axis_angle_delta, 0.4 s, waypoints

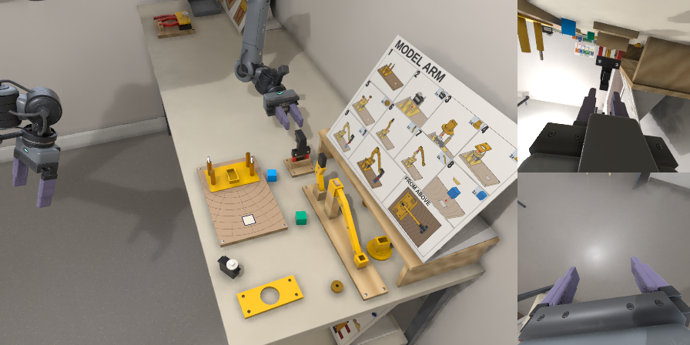R 223 -237 104, 27 -42 -87, -83 -55 0, 94. L 179 434 111, 100 0 0, 0 100 -1, 29. Base. Camera 971 68 793, -66 22 -71, 31 95 1

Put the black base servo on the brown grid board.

right position: 0.1 0.0 0.0
left position: -0.2 0.0 0.0
base: 0.0 0.0 0.0
